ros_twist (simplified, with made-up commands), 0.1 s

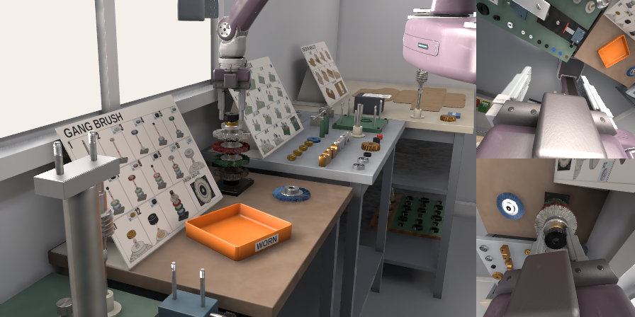R 514 -418 206, 0 1 -100, 100 1 0, 41. L 467 319 488, 0 0 -100, 0 -100 0, 94. Base. Camera 357 935 497, 10 -95 -29, -99 -11 1

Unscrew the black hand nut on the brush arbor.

right_twist: {linear: {x: 0.000, y: 0.000, z: 0.000}, angular: {x: -0.02, y: 0.01, z: 1.98}}
right_gripper: {position: 0.001}
left_twist: {linear: {x: 0.000, y: 0.000, z: 0.000}, angular: {x: 0.00, y: 0.00, z: 0.00}}
left_gripper: {position: 0.094}
cmd_vel: {linear: {x: 0.000, y: 0.000}, angular: {z: 0.00}}
